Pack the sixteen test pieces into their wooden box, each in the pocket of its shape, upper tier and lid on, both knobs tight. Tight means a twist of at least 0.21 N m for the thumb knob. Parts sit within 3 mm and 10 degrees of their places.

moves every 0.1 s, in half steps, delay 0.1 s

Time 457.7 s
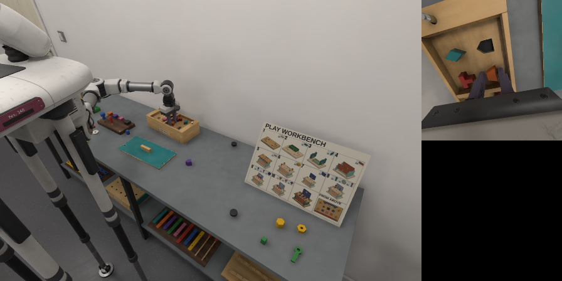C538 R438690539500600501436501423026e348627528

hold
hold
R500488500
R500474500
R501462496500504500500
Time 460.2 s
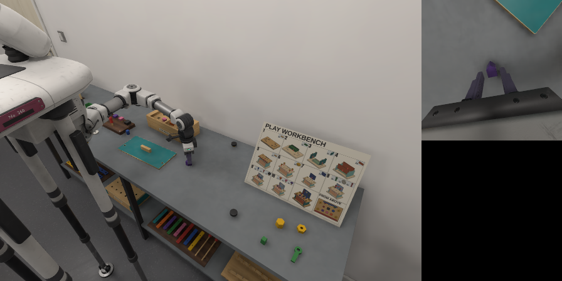C538 R468702468500600500478500597036e395634522

R500510500
hold
hold
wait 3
R500500500500502500477
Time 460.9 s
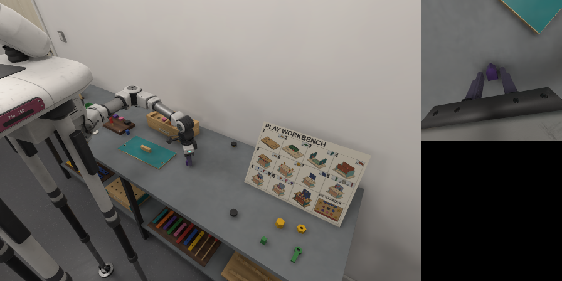C538 R468704468501600500477500597036e395636522

hold
hold
hold
hold
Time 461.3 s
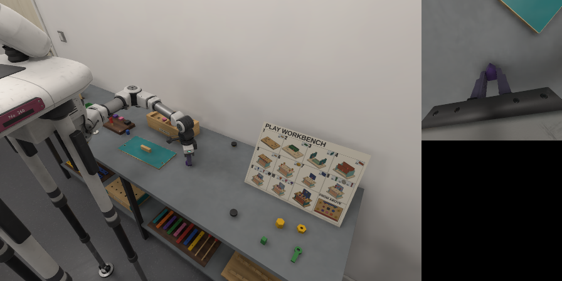C538 R468704468501600500478500598021e395635522

hold
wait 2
R500490500
R500478502500498500500
R499450504502494500500
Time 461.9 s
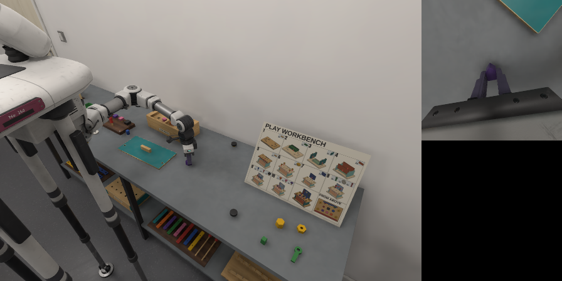C538 R468703468501600500478500598021e395635522

R499424506500490500500
R496412515500474500500e486462505
R491414527500454500500
R489430536500434500500
